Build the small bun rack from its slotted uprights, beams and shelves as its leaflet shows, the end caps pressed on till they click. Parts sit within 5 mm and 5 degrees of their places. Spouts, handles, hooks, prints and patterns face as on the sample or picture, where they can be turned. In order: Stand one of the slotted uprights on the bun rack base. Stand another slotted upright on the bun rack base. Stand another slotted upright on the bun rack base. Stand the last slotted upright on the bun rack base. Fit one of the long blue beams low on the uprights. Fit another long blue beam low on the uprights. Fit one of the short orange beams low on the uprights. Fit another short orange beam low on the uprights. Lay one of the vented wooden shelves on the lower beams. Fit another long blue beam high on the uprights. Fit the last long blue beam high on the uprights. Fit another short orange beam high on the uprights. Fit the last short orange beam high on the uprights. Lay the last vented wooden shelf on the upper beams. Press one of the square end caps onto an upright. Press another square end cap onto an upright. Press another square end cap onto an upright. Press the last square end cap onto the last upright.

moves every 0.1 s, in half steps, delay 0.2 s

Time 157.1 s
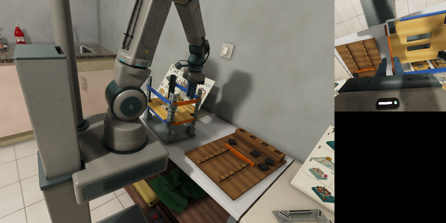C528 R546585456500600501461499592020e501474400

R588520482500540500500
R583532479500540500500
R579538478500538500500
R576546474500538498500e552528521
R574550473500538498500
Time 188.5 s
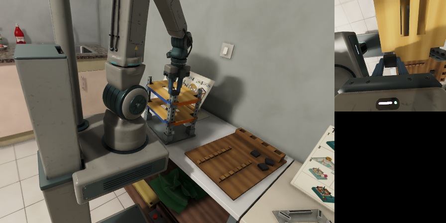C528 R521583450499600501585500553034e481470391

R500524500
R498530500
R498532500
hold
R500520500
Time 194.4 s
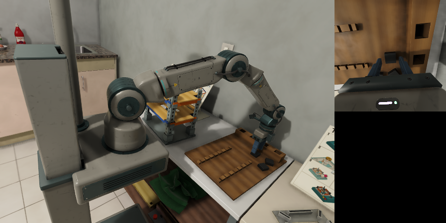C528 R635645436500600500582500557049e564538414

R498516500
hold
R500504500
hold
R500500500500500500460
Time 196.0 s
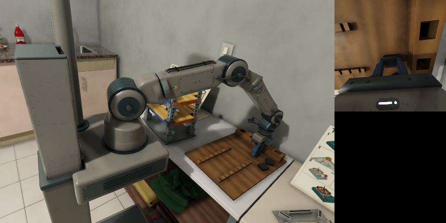C528 R635650436500600500583500556034e565541414

R492436502
R483420506
R467408516
R449404526
R436408533
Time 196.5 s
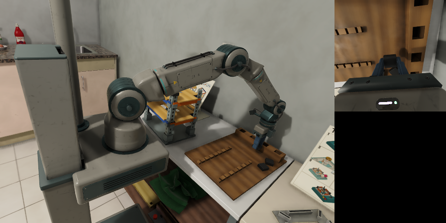C528 R632633437500600500583500556034e560527414

R428414537
R425418540
R423418542
R422420543
R422422543
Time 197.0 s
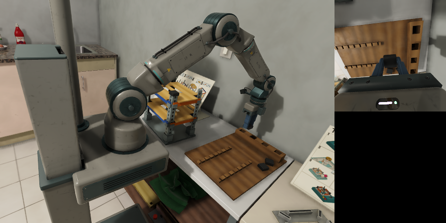C528 R611608448501600500583499556034e544505416

R422424544504500501500
R422424544508500500500
R422422543510502498500
R422422543510502498500
R420424543510502500500
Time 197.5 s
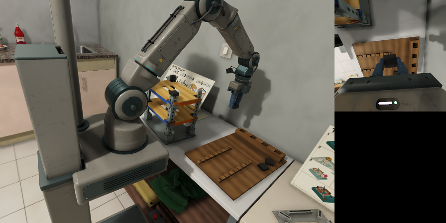C528 R591588459502600506583495555034e526489414

R417428540510502500500
R411432535510502500500
R406438530510502498500
R400458521510500498500
R400482513508500498500
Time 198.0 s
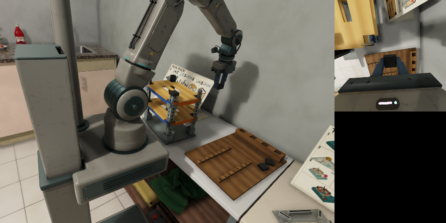C528 R568570468504599515584489553034e507478407

R419510504508502500500
R445528500506502501500
R473536498504500501500
R490532500502500500500
R498518500
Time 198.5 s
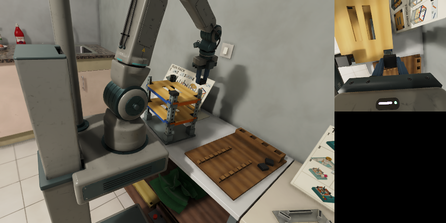C528 R552575469504598520584486552034e496474401

R500506500
hold
hold
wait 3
R502508500
R504516499
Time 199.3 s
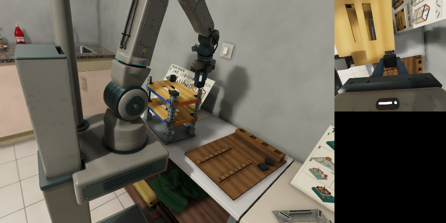C528 R552576469505598520584485552034e497474402

R502520500
R500516500
R500512500
R500508500
R501504506
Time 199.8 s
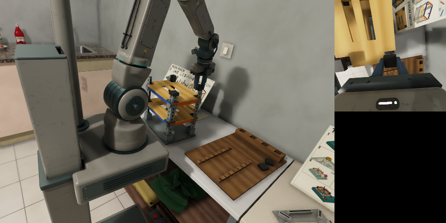C528 R552580469505598520584485552034e498474403

R502502510
R502502508498500502500
R503506503493500504500
R502506500484500504500
R500506502476500503500
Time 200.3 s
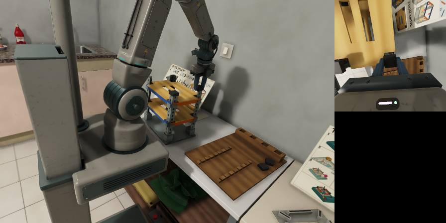C528 R553582470503599517585489552034e500475405

R500506500477500505500e513512538
R500508498481500504500
R499504496488500503500
R500502498
hold
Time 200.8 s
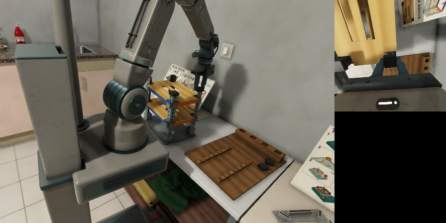C528 R553583470500600500585500553034e503478412

hold
R500508500
R500516500
R500524500
R500532500
R500532500
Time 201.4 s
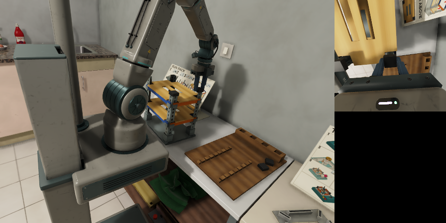C528 R553584470500600500585500553034e504478413

hold
R500522500
R500510500
R500502502
R500496500
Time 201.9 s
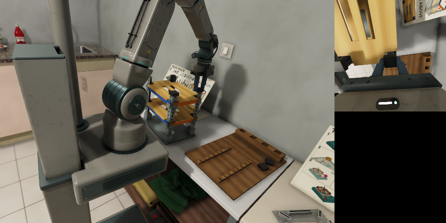C528 R553584470500600500585500553034e503478413

hold
R500496500
hold
hold
R500500500
R500504500500500500515
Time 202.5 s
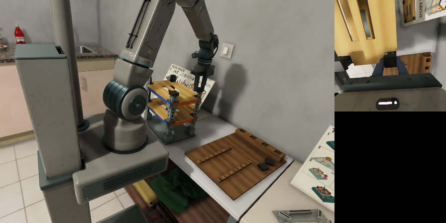C528 R553584470500600500585500553034e503478413

hold
hold
hold
hold
hold
R500480500500502500500
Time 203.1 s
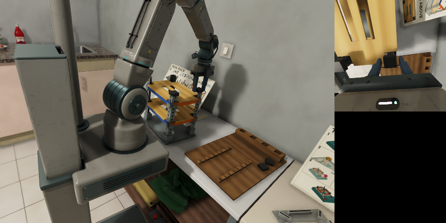C528 R553584470500600500585500553049e504478413

R504458499500506500500
R517444494500516500500
R536446486500524500500
R560460476500532500500
R578478466500536500500
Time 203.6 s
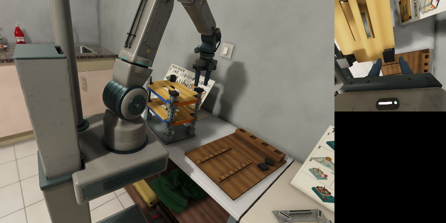C528 R556574469500600500590500544049e502477410

R585502458500540500500
R584520454500540500500
R580534453500538500500
R575542452500538500500
R573546451500540500500
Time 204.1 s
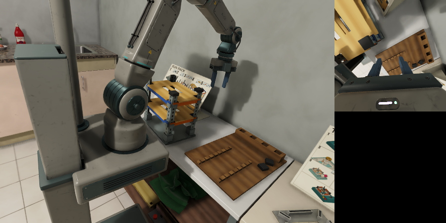C528 R577575458500600500599500512049e511480412

R568550449500540500500
R567552450500538498500
R564554448500538498500
R564554448500538500500
R562556449500538500500
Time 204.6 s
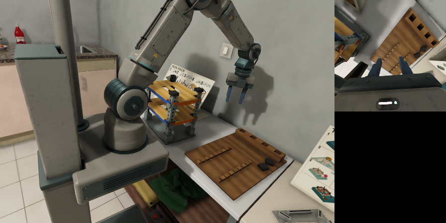C528 R595588446500600500597500476049e523487414

R562560449500538500500
R560560449500538498500
R560560447500538498500
R558560450500540498500
R556562450500540500500
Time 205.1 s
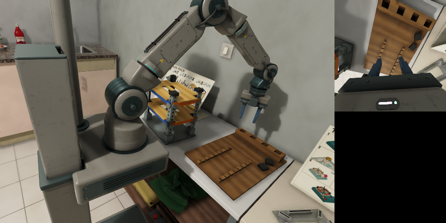C528 R611604432500600500583500445049e538498415

R556564450500538500500e551558501
R556566450500538500500
R553568453500538498500
R549572456500540498500
R544576461500538498500
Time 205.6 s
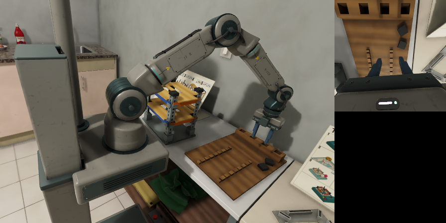C528 R626621419499600500559500419049e552514414

R536576469500534500500
R526570478500530500500
R513556487500524498500
R507542494500516498500
R502522500
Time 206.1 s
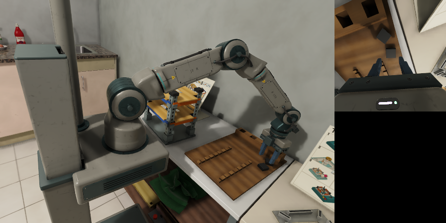C528 R634640412500600500532500405049e561530413

hold
hold
hold
hold
R500514502
R500526502
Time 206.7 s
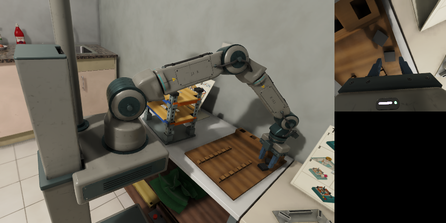C528 R634642412500600500530500405049e562532413

R500532502500498500500
R500526502
R498520500
R500514500
R502508500
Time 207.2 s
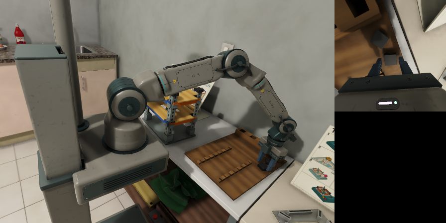C528 R634648412500600500531500405049e564536413

hold
R500500500
R500500500500500500460
R500500500500500500460
R500500500500500500460
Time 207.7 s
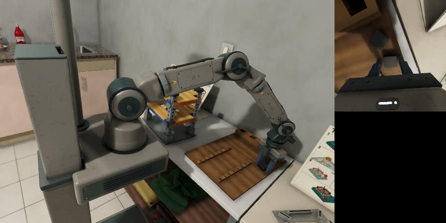C528 R634650412500600500531500405044e564537413

R498500500500500500490
R500500500500500500490
R500500500500500500490
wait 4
R500482500
R498460500
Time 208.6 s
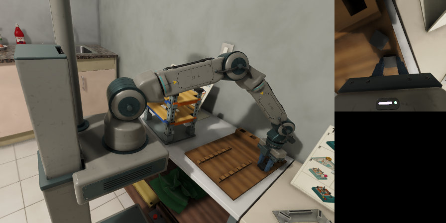C528 R634650412500600500531500405034e564537413

R493434506500506498500
R485422514500512498500
R470410529500518498500
R456408541498520498500e443424540
R444410552498522498500e433424546
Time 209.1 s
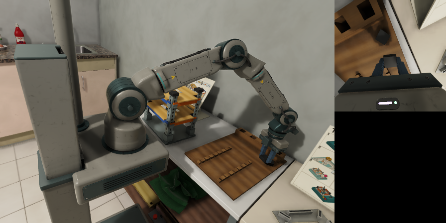C528 R630631417502600500522499402034e557524416

R439416557498522498500
R436420560498522498500
R434424562498522498500
R431430565498522498500
R429434565498522498500
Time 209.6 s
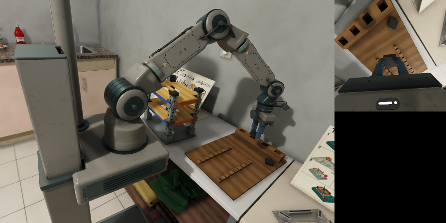C528 R616611430503600497504497400034e539505426

R427436566498522498500
R425438566498522498500
R423440567498522498500
R423444567498522498500
R421446565496522499500e424474517
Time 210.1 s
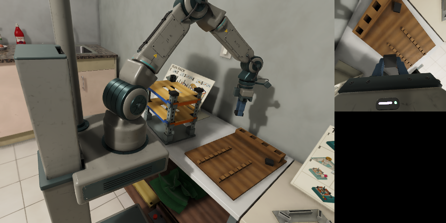C528 R596594447505600494484495401034e518493432

R419448566496522499500e425478515
R415450567498522498500
R414452565498522498500
R414456563498524500500
R412458563496524501500
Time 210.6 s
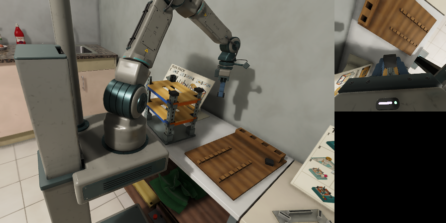C528 R574581465505599491465493407034e499487434

R408460562496522499500
R405462561496522499500
R402466557496522501500
R402470555498522500500
R399474552498522500500e449498501
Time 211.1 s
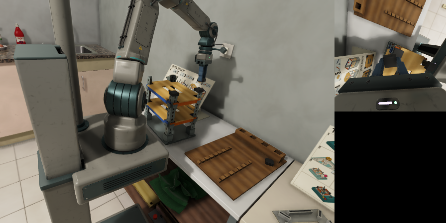C528 R550571480503599486447490416034e485484433

R395476551496522501500e449500503
R392480547496522501500
R393486543496524499500
R390492538496524501500
R387498534496522501500
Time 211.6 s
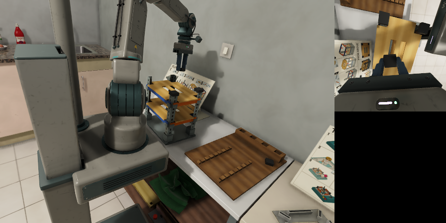C528 R519565494500599483429488430034e473483433

R386510530496522501500
R390524523498522500500
R411538514498518500500
R438546506498514500500
R467544501498510502500
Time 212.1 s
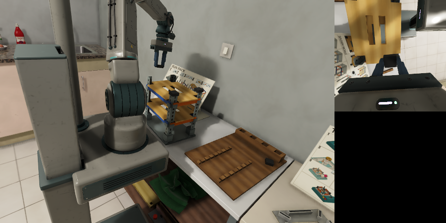C528 R494569499497598480419486444034e463485433

R488534501500508502500
R498520500500504500500e490508509
hold
hold
hold
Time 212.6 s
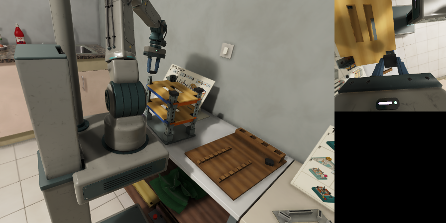C528 R489577500495598480415485449034e459487436

hold
hold
hold
R497506497500498500500
R497512497
R497516497
